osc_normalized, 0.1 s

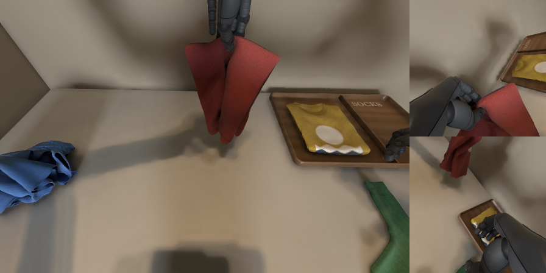R 359 -356 943, 1 0 -100, 91 42 0, 55, tips 15 12 124, 21 82 125, 4 82 125, -12 82 122, -28 84 109. L 539 -26 1081, 17 -11 -98, -83 52 -21, 0, tips 15 -44 122, 21 -59 126, 4 -58 125, -13 -52 122, -28 -54 110. Base. Head 0 36. Camera 198 26 1211, 65 -2 -76, 0 -100 2

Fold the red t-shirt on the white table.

[0.000, 0.000, 0.000, 0.000, 0.000, 0.000, -0.15, 0.000, 0.000, 0.000, 0.000, 0.000, 0.000, 0.000, 0.000, 0.000, 0.000, 0.000, 0.000, 0.000, 0.000, 0.000, 0.010, -0.037, 0.000, -0.005, -0.008, 0.043, 1.00, 0.000, 0.000, 0.000, 0.000, 0.000, 0.000, 0.000, 0.000, 0.000, 0.000, 0.000, 0.000, 0.000, 0.000, 0.000, 0.000, 0.000, 0.000, 0.000, 0.000]
